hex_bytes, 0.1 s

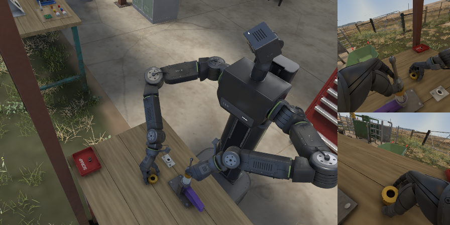R 25 1117 601, 33 87 -36, -74 0 -67, 39, tips 13 4 104, 13 74 106, 6 37 62, -9 33 56, -18 33 50. L 175 932 547, -25 88 40, 84 0 54, 7, tips 13 -25 104, 13 -52 105, 6 -38 53, -8 -36 47, -18 -35 43. Base. Camera 1930, 7 73 68, 100 -9 0

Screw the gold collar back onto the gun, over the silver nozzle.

80080080080080080083D8008008008008008008008008008008008008008008007F8803819800800800FFF800800800800800800800800800800800800800800800800800800
